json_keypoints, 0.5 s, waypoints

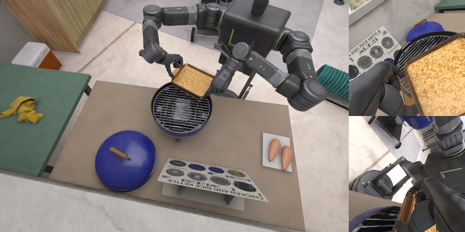R 393 -223 264, 0 34 -94, -100 0 -1, 38, tips 16 11 124, 15 83 125, 7 45 64, -10 43 57, -22 41 52. L 394 -9 262, 0 -20 -98, -100 0 0, 39, tips 15 -10 124, 15 -84 125, 6 -44 67, -10 -42 60, -22 -41 54. Base. Camera 914 133 973, -36 -27 -89, -55 83 -3
{"right": {"points": [392.5, -263.5, 377.2, 422.1, -223.0, 264.4, 363.8, -223.2, 264.1], "thumb": [15.6, 10.6, 124.4], "index": [15.5, 82.7, 125.2], "middle": [6.6, 45.1, 63.7], "ring": [-10.1, 43.0, 56.7], "little": [-22.0, 41.3, 51.5]}, "left": {"points": [393.2, 15.3, 379.5, 364.3, -9.1, 261.9, 422.9, -9.0, 262.1], "thumb": [14.9, -10.3, 124.5], "index": [14.7, -83.5, 125.1], "middle": [6.1, -44.1, 66.7], "ring": [-9.7, -41.9, 59.8], "little": [-21.5, -40.7, 54.0]}, "base": [0.0, 0.0, 0.000]}

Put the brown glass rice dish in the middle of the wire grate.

{"right": {"points": [394.0, -267.4, 377.0, 416.4, -226.8, 264.2, 372.0, -226.9, 264.0], "thumb": [14.4, 13.2, 124.2], "index": [15.1, 80.2, 125.3], "middle": [6.6, 43.8, 67.4], "ring": [-10.0, 41.9, 59.6], "little": [-21.0, 40.7, 54.4]}, "left": {"points": [394.2, 12.7, 380.6, 372.9, -11.9, 263.0, 416.8, -11.5, 263.1], "thumb": [15.3, -17.0, 124.3], "index": [15.0, -78.1, 125.1], "middle": [6.1, -44.1, 67.7], "ring": [-9.8, -42.0, 59.7], "little": [-21.2, -40.8, 53.9]}, "base": [53.2, -94.0, 0.224]}
